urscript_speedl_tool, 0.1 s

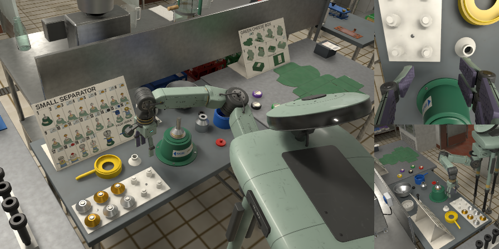R -97 978 980, 1 100 0, -62 0 79, 67. Base. Camera 1130, 5 65 76, 100 -8 0

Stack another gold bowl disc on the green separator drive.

speedl(in_tool([0.211, -0.032, 0.080, 0.00, 0.00, 0.00]), a=5)
rq_move(113)
set_base([0.000, 0.000, 0.00])
